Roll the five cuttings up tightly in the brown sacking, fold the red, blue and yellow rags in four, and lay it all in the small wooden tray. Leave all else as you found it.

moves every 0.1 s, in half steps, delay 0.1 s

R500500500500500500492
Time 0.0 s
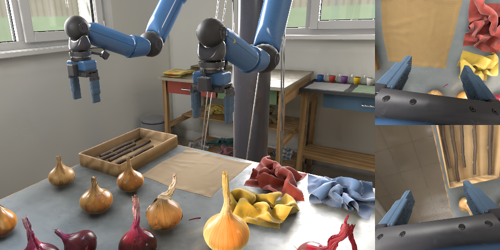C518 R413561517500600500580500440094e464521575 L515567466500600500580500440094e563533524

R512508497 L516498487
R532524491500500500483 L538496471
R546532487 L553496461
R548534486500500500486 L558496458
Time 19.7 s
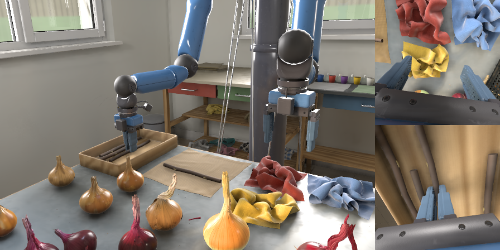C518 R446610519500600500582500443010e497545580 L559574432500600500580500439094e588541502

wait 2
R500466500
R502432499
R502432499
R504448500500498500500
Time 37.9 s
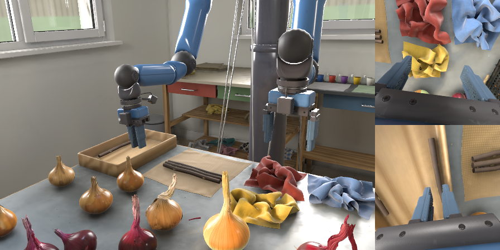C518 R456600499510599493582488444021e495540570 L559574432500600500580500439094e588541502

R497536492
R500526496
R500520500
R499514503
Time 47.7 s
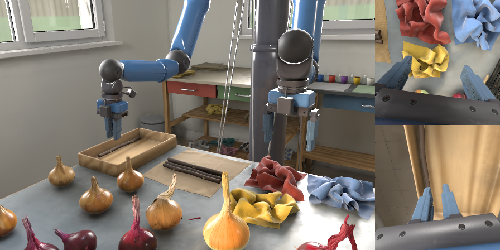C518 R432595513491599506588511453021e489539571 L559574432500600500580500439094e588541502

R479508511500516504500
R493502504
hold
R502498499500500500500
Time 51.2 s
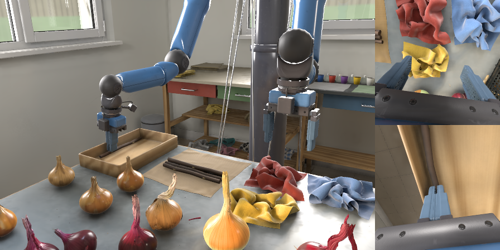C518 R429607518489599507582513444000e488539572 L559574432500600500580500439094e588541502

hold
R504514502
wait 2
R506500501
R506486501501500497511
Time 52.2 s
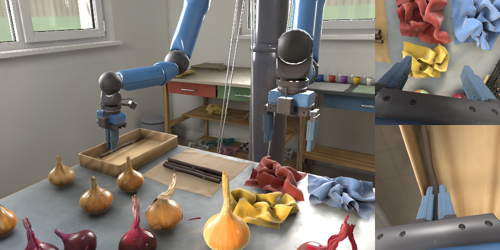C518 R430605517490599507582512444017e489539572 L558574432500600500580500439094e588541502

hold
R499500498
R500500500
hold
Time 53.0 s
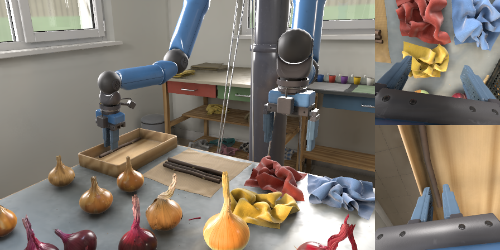C518 R429604515489599509582514444022e487538570 L559574432500600500580500439094e588541502

R485508491508500512500
R491508497505500508500
R497508499
R500508500
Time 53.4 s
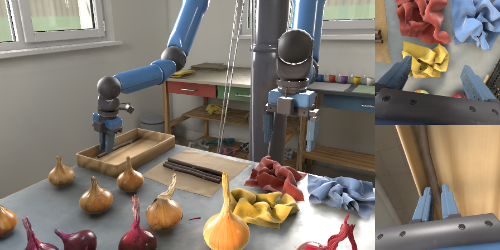C518 R425606513481597515580524446019e486535566 L559574432500600500580500439094e588541502

R501510502499500498497
R500510500
R500510500
hold
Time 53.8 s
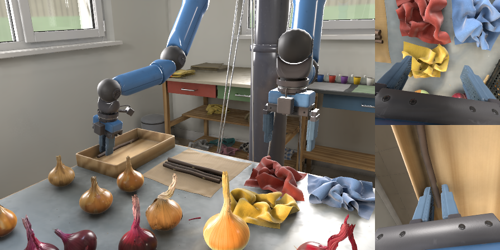C518 R425608513481597515580524446016e485535565 L559574432500600500580500439094e588541502

hold
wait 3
R500500500500500500496
hold
hold
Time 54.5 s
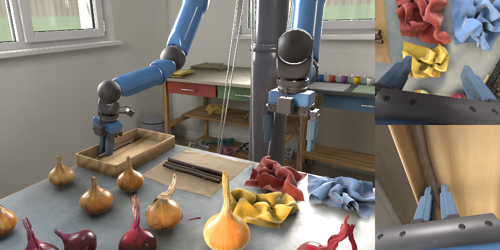C518 R425609513481597515580524446016e485534565 L559574432500600500580500439094e588541502

R500500500500500500497
R500498500500500500497
hold
hold
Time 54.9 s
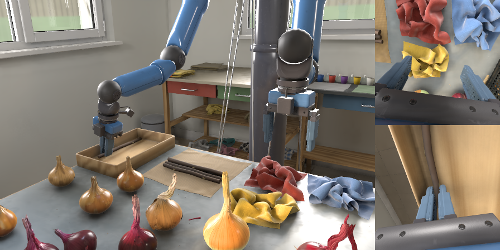C518 R425609513481597515580524446011e485534565 L559574432500600500580500439094e588541502

R501500502500500500497
hold
hold
hold
R499476498
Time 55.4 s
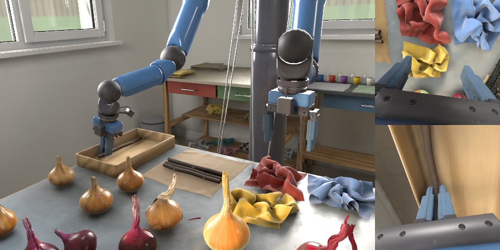C518 R425609513481597515580524446010e485535565 L559574432500600500580500439094e588541502

R501454497
R504450495
R507454496
R508462495
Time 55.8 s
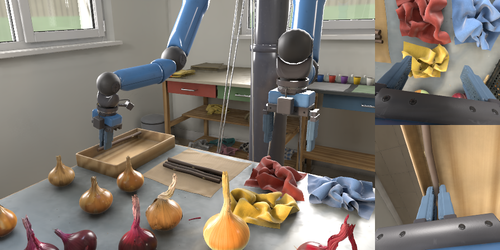C518 R425601513481597515580524446010e486535566 L559574432500600500580500439094e588541502

R510472493501498502500
R517480489501486502500
R527486483500472500500
R541488476500466500500
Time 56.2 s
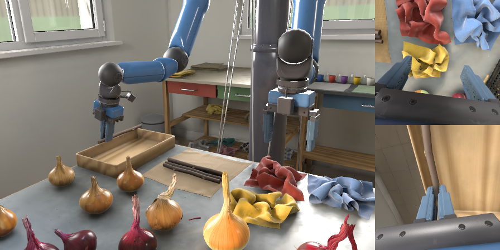C518 R428595511480597514583525449010e488536566 L559574432500600500580500439094e588541502

R553488468500466500500
R568490461500466500500
R576490456500466500500
R580492454500466500500
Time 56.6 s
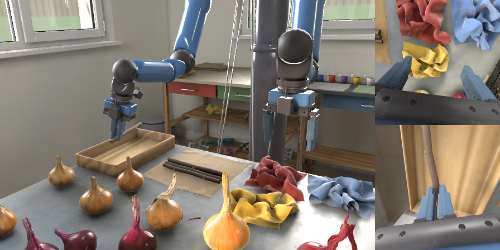C518 R440592504477597508593525473010e495539567 L559574432500600500580500439094e588541502

R583492451500466500500
R584494453500468500500
R582496454499468498500
R576498456501466497500
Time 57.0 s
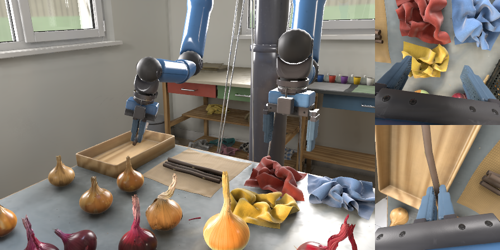C518 R458590493475597502597525498010e502540566 L559574432500600500580500439094e588541502

R569498460500466500500
R564500463500470500500
R560502468499472498500
R558502468499472498500
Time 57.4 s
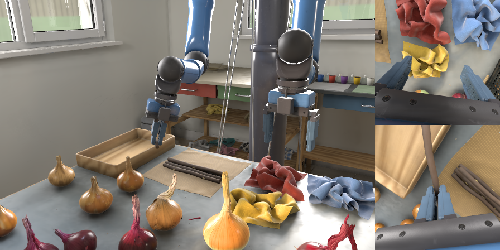C518 R474590484475597496594525522010e507540564 L559574432500600500580500439094e588541502

R556504469500472500500
R554506470500472500500
R555508471499474498500
R555510471499474498500
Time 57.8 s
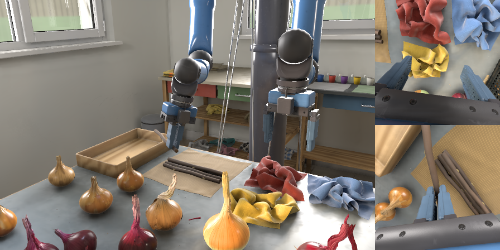C518 R487592477477597491587525542010e511539562 L559574432500600500580500439094e588541502

R553512471500472500500
R551514472500472500500
R552516474499472498500
R550516475499472498500
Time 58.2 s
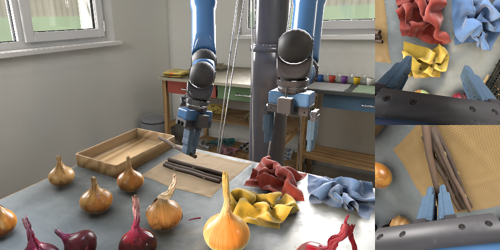C518 R499594471480597486577524559010e515538559 L559574432500600500580500439094e588541502

R549518476500472500500
R549520476500472500500
R543518477497476499500
R526510488499486498500
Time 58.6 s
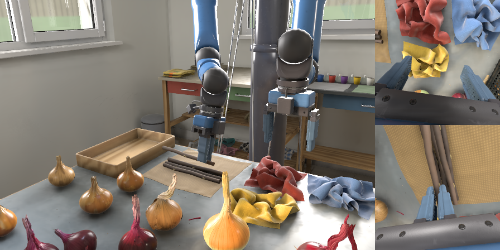C518 R510599465484597482562524575010e518536555 L559574432500600500580500439094e588541502

R508502497
hold
hold
hold
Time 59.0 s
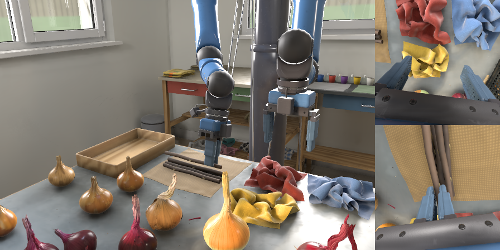C518 R513600464485597481557524578010e519535554 L559574432500600500580500439094e588541502

R500510500498498501500
R501518497
R501522497
R501518497
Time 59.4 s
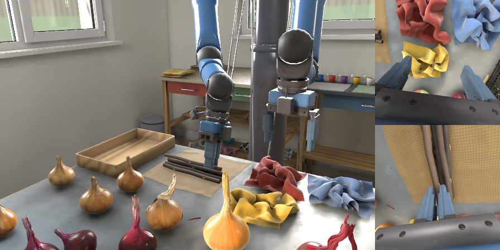C518 R513602463485597480557525579010e519535554 L559574432500600500580500439094e588541502

R502512499
hold
R500500500
hold
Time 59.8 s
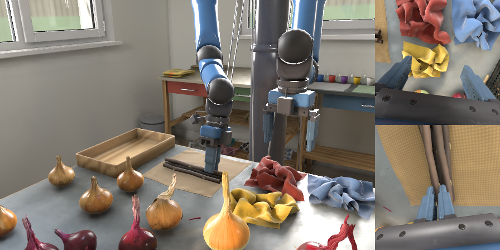C518 R513605463485597480557525579010e519534553 L559574432500600500580500439094e588541502

R498498501500500500508
hold
hold
hold
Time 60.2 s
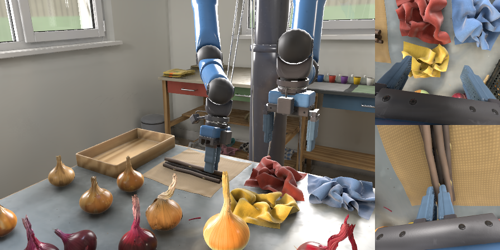C518 R513605463485597480557525579010e519534553 L559574432500600500580500439094e588541502

hold
hold
hold
hold
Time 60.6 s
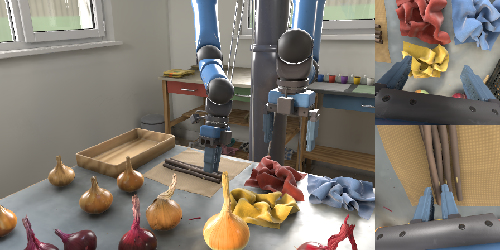C518 R513605463485597480557525579018e519534553 L559574432500600500580500439094e588541502

hold
hold
hold
hold
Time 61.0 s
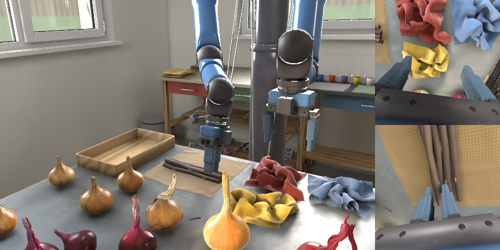C518 R513605463485597480557525579018e519534553 L559574432500600500580500439094e588541502

hold
hold
hold
hold
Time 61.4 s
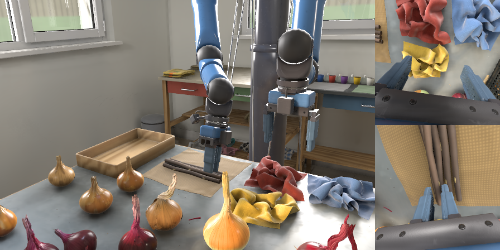C518 R513605463485597480557525579018e519534553 L559574432500600500580500439094e588541502

hold
hold
hold
hold
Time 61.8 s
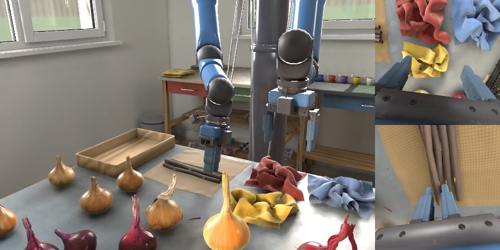C518 R513605463485597480557525579018e519534553 L559574432500600500580500439094e588541502

R497482502503500498500 L492504503500512500500
R493462504505500497500 L487508506500526500500
R490456507505500497500 L483510506500530500500
R488462508505500497500 L481510507500530500500
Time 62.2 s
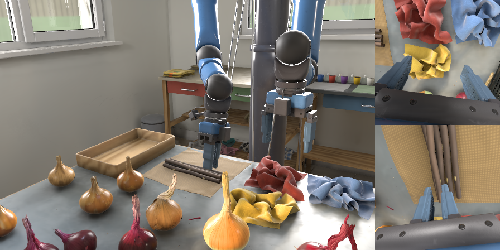C518 R512601463487597482557522579018e519534553 L557575433500600500573500432094e587541502

R487470506505500497500 L477510508500530500500
R487480506505498497500 L475510509500530500493
R485490507505500497500 L474510507500532500500
R483498506505500497503 L470512510500534500486
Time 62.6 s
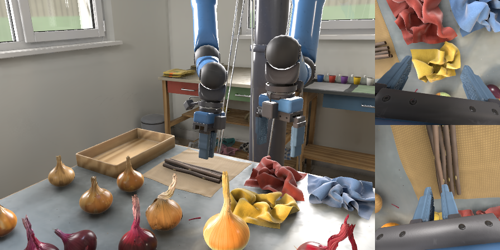C518 R510594465489598486557518580018e517534553 L552578434500600500556500417094e586541503

R480500506505500497500 L469512511500534500500
R478500507503500498504 L467512512498534501479
R475498506503500498500 L463512512498532501500
R474498507505500497500 L459514514500532500493
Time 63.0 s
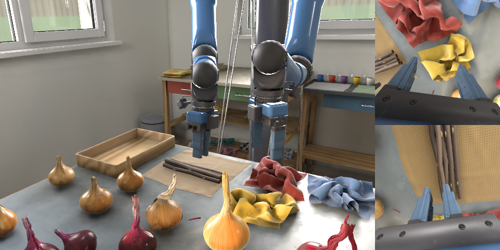C518 R505594466491599489558514581022e515534552 L545580436500600500532500405073e583541504

R473500506 L458514515500534500500
R470500505502500496504 L456514517501534502494
R467500504504500495500 L453514516501534502500
R464498504505500497500 L449514516500534500493
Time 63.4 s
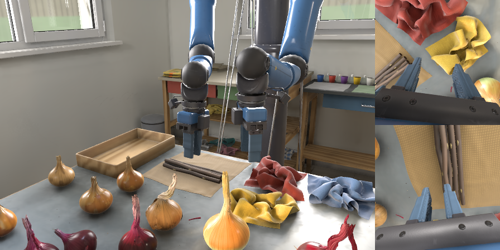C518 R499594467494599492558510581026e511533552 L536584440500600500506500400060e580540505

R464500504503500498500 L445516519500534500500
R464500504503500498503 L445516519500534500493
R462498503503500498500 L444516520500534500500
R457498504503500498500 L439516520498534501493
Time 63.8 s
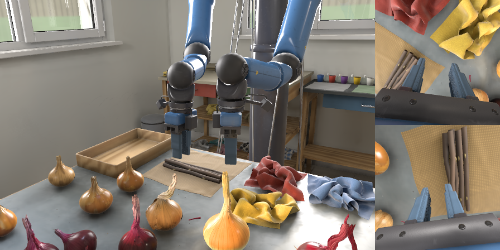C518 R491594468496600495558506581029e507531550 L524587443500600500480500402046e574538504

R456500505505500497500 L436516522498534501500
R454498503505500497503 L434518523500534500493
R453498504503500498500 L431518523501534502500
R456500505503500498500 L436516522501530502500
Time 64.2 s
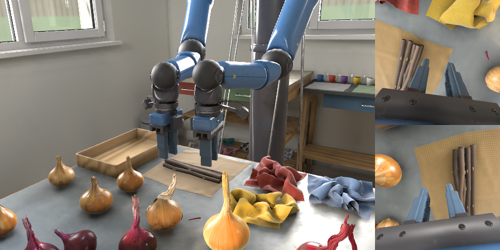C518 R481594469499600499558502581032e502528547 L510592448501600500454500411032e567534504

R473500503 L462510515500518500500
L487502506
hold
hold
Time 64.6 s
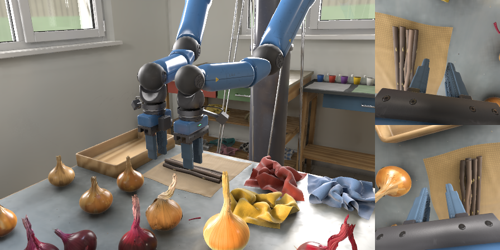C518 R475594469500600500558500581032e499525545 L500594451501600500442501419032e561531503

hold
hold
R498506501 L500504500
R498518501e500518500 L500518500e502518499
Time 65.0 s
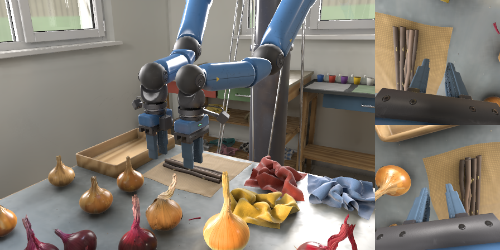C518 R475594469500600500558500581032e499525545 L501594451500600500442500419032e561531503

R500532500e500536500 L500534500e500536500
R502540499e500544500 L500540500e501544502
R502536499e500542500 L500536500e501542502
R500526500e501530502 L500526500e501530502
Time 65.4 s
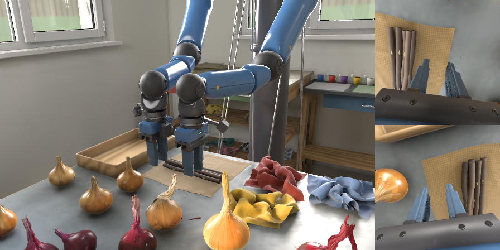C518 R475601469500600500558500581032e499532545 L501601451500600500442500419032e561537503

hold
hold
hold
hold
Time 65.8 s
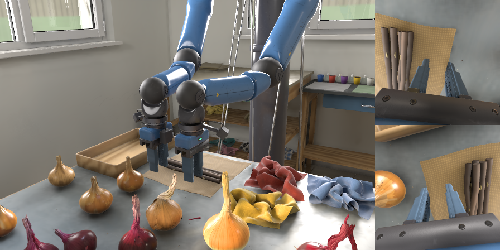C518 R475604469500600500558500581032e499535545 L500604451500600500442500419032e561541503

hold
R499522498 L498522497
R496542498499500498500 L497542495500502500500
R497536499 L498536497
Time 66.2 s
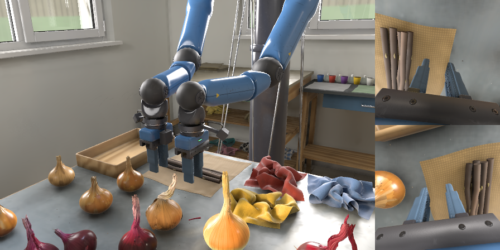C518 R475606469500600500558500581032e499535545 L500606451500600500442500419032e561541503

R499518498 L499520498
R502508499 L500508500
R501506502 L500504500
hold
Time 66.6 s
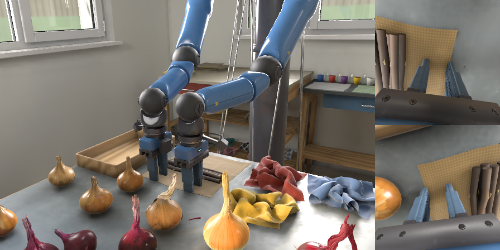C518 R475611469500600500558500581032e498533543 L500611450500600500441500419032e560540502

hold
hold
R502506503502500499495 L502504503500500500495
R503506505 L503504505
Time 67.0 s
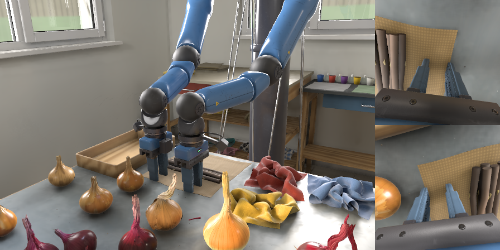C518 R475611469500600499558501581032e498533543 L500611450500600500441500419032e560540502

L503504505
R504506507 L503504505
R505506508500500500505 L503504505502500499495
R504506507500500500505 L505504504
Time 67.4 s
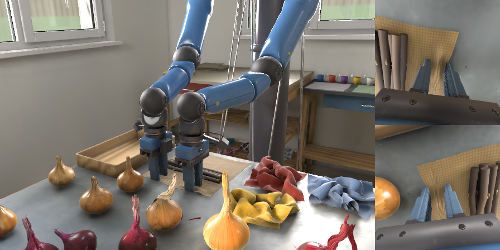C518 R475611469500600499558500581027e498534544 L500611451500600499441499419027e560540503

R504506507502500499505 L505504504500500500495
R504506507502500499505 L504504507
R504506507502500499505 L503504505502500499495
R504506507502500499505 L505504504
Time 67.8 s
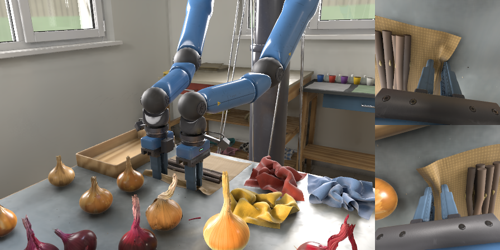C518 R476611470500600499558501581017e499535545 L501611452500600500441499419017e561541504

R504506507502500499505 L505504504500500500497
R504506507500500500505 L503504505
R504506507500500500505 L503504505502500499497
R504506507502502499505 L504504507
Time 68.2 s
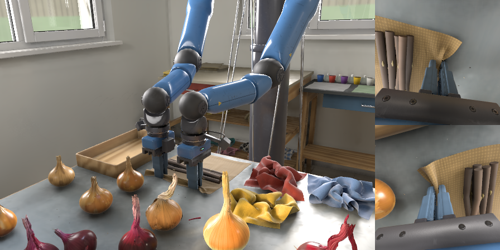C518 R476611471500600499558501581008e499536546 L501611453499600500441499419009e562542504

hold
R502506503502500499505
L503504501
hold
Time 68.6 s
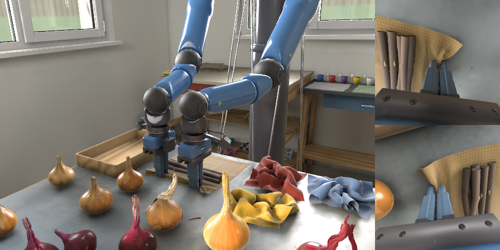C518 R477611471500600499559500581007e499537546 L502611453500600500441500419007e562542505

hold
R503492505497500502500 L505490504497500502500
R505480508493500504500 L506478506492500505500
R507470510491500508500 L505470508491500508500
R508468512491500508500 L509468513491500508500
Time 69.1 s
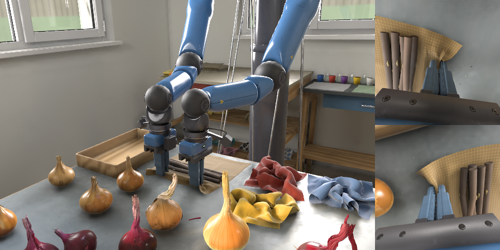C518 R477609472498600497558503581007e501540550 L502609454498600497441496419007e565545507

R510470515489500509500 L513470516488500508500
R515472519486500511500 L514472517485500510500
R519476521484500513500 L517476522484500513500
R518480524484500513500 L518480524484500513500
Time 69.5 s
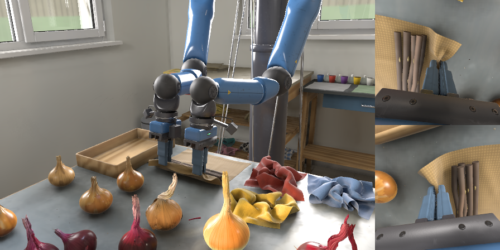C518 R480602475491599488558515580007e505547560 L505602457491599488442485420007e572551514

R518486524485500510500 L520486523486500511500
R516492521487500509500 L519492521488500510500
R515496519489500509500 L515496519488500508497
R515498519489500509500 L514498517488500508500
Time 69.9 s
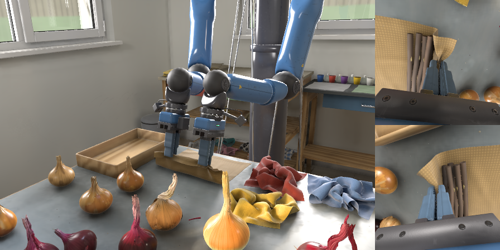C518 R483599480483596476556529578007e510554572 L509599462482596477444471422007e582556523

R515500519489500509500 L515498519489500509500
R514498517489500509500 L514498517489500509500
R509498511492500505500 L508500512
hold
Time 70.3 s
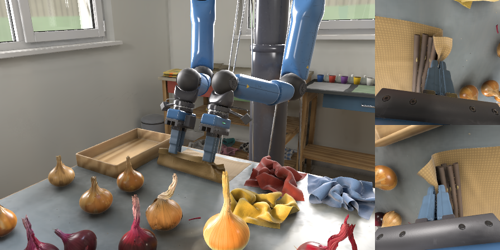C518 R487599485476592469553539575007e513557581 L512598466476592469446460426003e590559530

L500500500500500500500
hold
hold
hold
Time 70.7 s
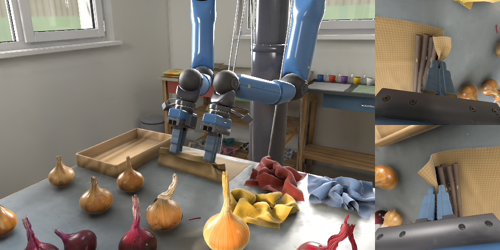C518 R487599485476591467553541574007e514557582 L512599467475591468447460426003e591559531

hold
L500500500
hold
hold
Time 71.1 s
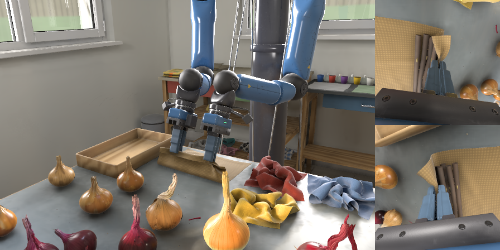C518 R487599485476591467553541574007e514557582 L512599467475591468447460426003e591559531

hold
hold
R505500508497500502500 L504500507495500503500
R511500514493500507500 L511500514490500507500
